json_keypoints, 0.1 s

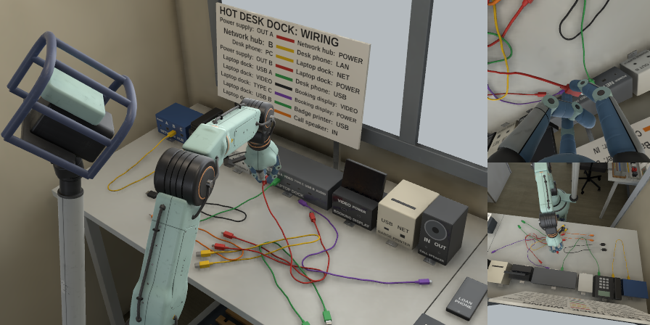R 545 156 130, 20 11 -97, 84 50 23, 19, tips 0 29 102, 11 3 148, -12 3 148. Base. Camera -488 -768 1179, 59 57 -58, 66 -75 -7
{"arm": {"points": [520.7, 142.7, 247.1, 528.5, 146.7, 125.8, 561.1, 166.1, 134.8], "thumb": [0.0, 28.5, 102.2], "index": [11.4, 3.3, 147.7], "middle": [-11.6, 3.2, 148.0]}, "base": [0.0, 0.0, 0.000]}

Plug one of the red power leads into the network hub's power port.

{"arm": {"points": [518.0, 195.1, 258.6, 526.8, 200.2, 137.6, 556.8, 218.9, 146.1], "thumb": [0.0, 28.4, 101.7], "index": [-10.2, 0.6, 136.3], "middle": [10.1, -0.5, 136.4]}, "base": [0.0, 0.1, 0.000]}
